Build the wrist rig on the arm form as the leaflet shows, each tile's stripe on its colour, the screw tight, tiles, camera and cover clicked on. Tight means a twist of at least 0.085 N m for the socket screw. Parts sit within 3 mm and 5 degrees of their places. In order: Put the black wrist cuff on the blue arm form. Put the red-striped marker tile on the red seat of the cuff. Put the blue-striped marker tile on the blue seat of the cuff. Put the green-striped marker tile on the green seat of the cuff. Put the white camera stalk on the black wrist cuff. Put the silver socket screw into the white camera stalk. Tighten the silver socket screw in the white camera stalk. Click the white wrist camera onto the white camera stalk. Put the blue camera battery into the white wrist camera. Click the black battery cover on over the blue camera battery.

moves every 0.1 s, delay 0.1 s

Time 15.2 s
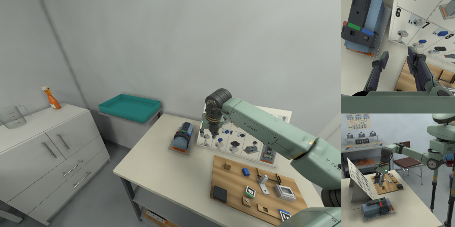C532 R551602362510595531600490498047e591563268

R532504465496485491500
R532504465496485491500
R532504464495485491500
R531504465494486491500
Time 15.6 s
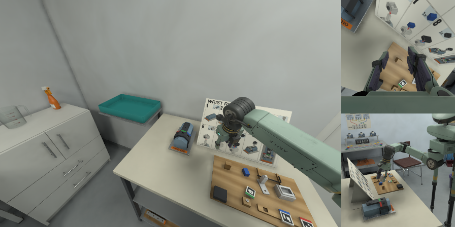C532 R566604346516594529595477522047e595565249

R532505464493485493500
R533505463493485494500
R533505463493485496500
R533506463492484498500
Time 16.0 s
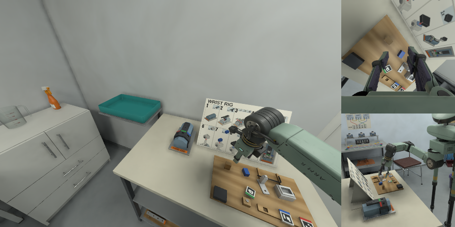C532 R578605332520595525586471543047e594567231

R531507465493484501500
R531507465493484503500e493517470
R530506466493484505500
R527506468494484507500
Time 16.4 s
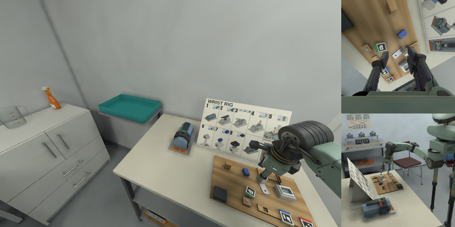C532 R594608314514597519570476567047e591573215

R525507470496485509500e493507482
R524508471496486510500e493496485
R523508473497487511500e494493488
R524508472498487511500e495492491
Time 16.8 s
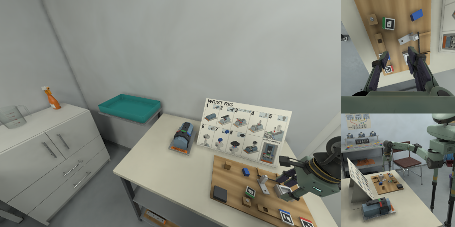C532 R605611300497599514555490583047e588576207

R525511471499489511500e496496493
R525514470499491510500e496492494
R521516476500494506500e497496495
R515515483500497502500
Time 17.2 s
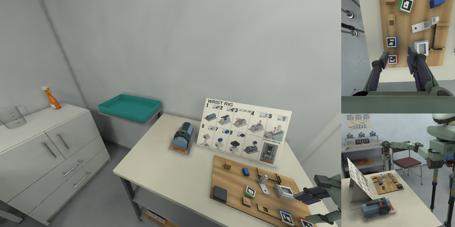C532 R614615289480597511542498591047e586574203

R508514491
R503510497
R500505500500500500500
R500501500
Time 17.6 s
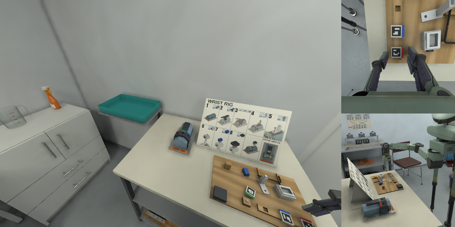C532 R620622282476596510538500592047e585576202

hold
hold
hold
R500503500
R499507500
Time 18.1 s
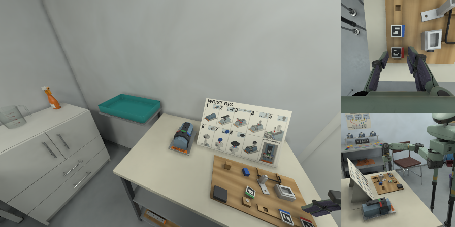C532 R620622282475596510538500592047e585576202

R499511500
R499514499
R500513499
R500509500
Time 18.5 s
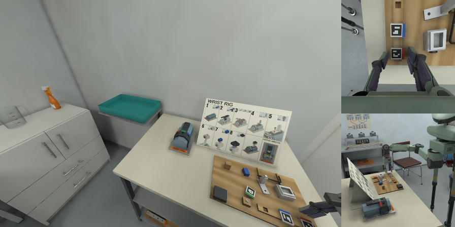C532 R620627282475596510538500592047e585578201

hold
hold
R500500499500500500460
R500500499500500500460
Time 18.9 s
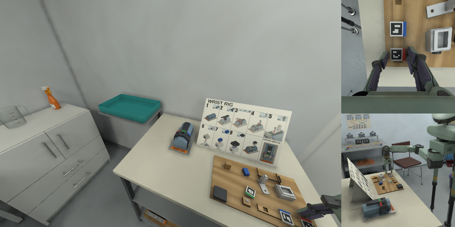C532 R620629282475596510538500592047e585579201

R500500500500500500460
R500500500500500500460
R500500500500500500462
hold
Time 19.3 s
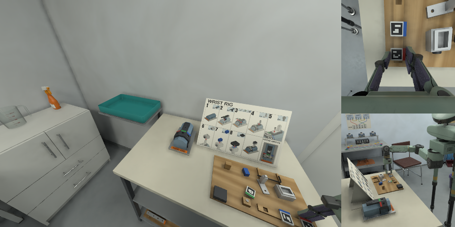C532 R620629282475596510538500592037e585579201

hold
hold
R500495500
R499489501
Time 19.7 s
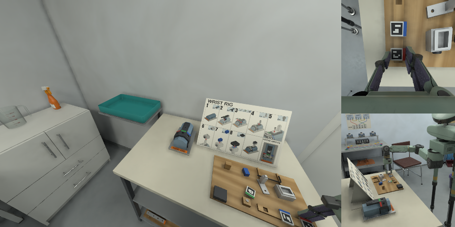C532 R620629282475596510538500592037e585579201

R495482505500500499500
R489479510500500498500
R479479518499500495500
R470481527499500491500
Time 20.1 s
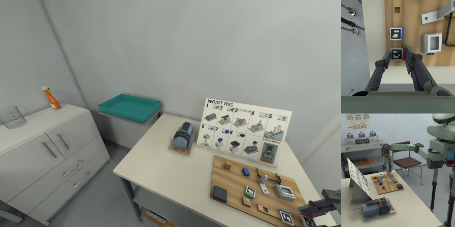C532 R618623283476597510538499592037e585576201

R465483532500501487500
R464486532501501485500
R462488533503501484500
R461489535504500485500
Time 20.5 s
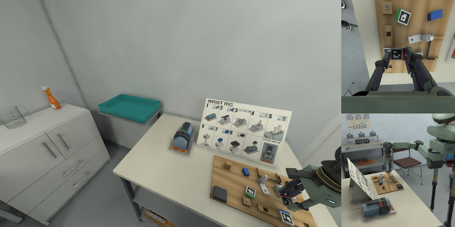C532 R603615297496599509539493592037e585567204

R461490534504500488500
R461490535505500491500
R461491535506500494500
R461491535507500496500
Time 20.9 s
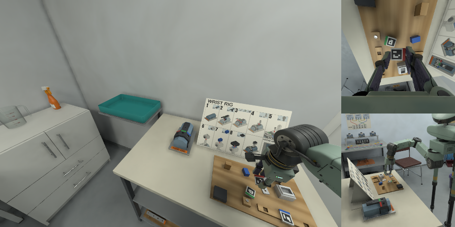C532 R586610312516598515537480591037e587558214

R459491536507500498500
R459492535506499501500
R460492535505499503500
R459492535504499503500
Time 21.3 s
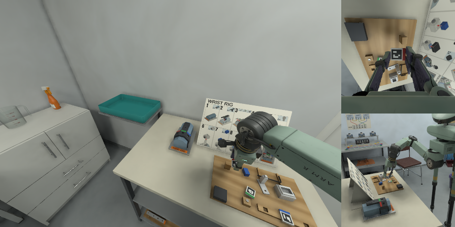C532 R568606328519595524535471589037e590552229

R459493535503499504500e504506552
R460494534501499504500e503510553
R460494535499499504500
R460494535497500502500e490498559
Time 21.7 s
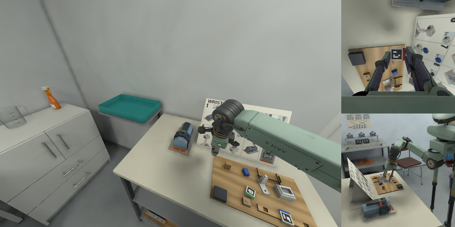C532 R550603343513595527536469588037e591552251

R460494534495500500500e485503564
R460495534493500499500e476496565
R460496534491501497500e466487563
R460495533490502494500e457485562
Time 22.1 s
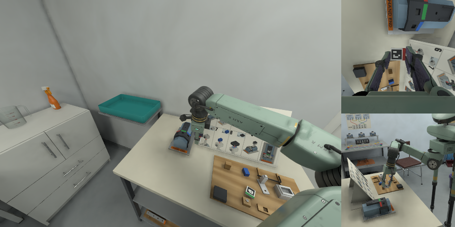C532 R532601359512597519536478590037e584551279

R462497532488501491500
R464498531487501490500
R465500532488502489500
R467503531489501489500e435501546
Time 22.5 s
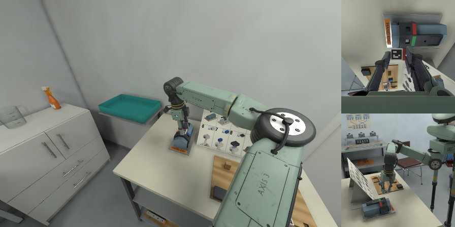C532 R516599373524597500537491592037e562546306

R473509527491500491500e443506535
R481514522495500493500
R494519513497500496500
R504521505498500498500
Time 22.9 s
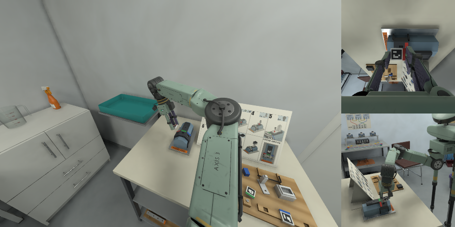C532 R504602384536592486538499593037e537548323

R508517501500500499500
R506510499
R504505498
hold
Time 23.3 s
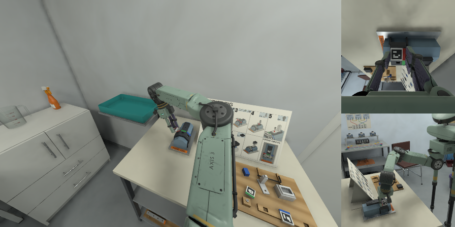C532 R505609387539591484538500592037e537552325

hold
hold
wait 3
R502501500
R504503500
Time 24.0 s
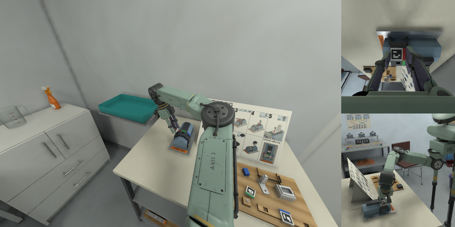C532 R506610386539591484538500592037e537552324

R505505499
R505505498
R503504499
R502503499
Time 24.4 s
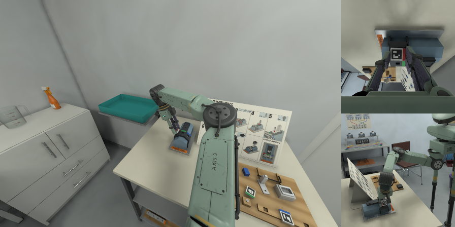C532 R508612386539591484538500592037e539553324

hold
hold
hold
R501501500
R502502500
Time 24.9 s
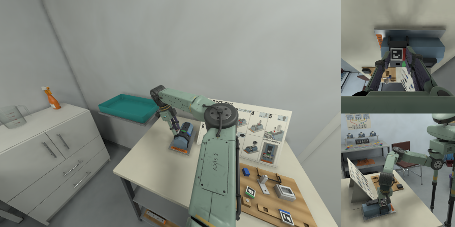C532 R508613386539591484538500592037e540553324

R504504499
R505507498
R506508498
R506509498
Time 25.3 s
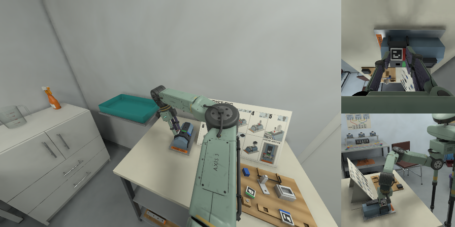C532 R509613386538591485538499593037e541553324

R506509498
hold
R505507499
R504506499
R501503500
R499500501
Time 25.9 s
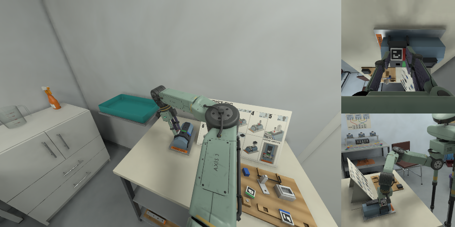C532 R509613386539591485538500593037e541553324

R498498501
R498497501
hold
hold
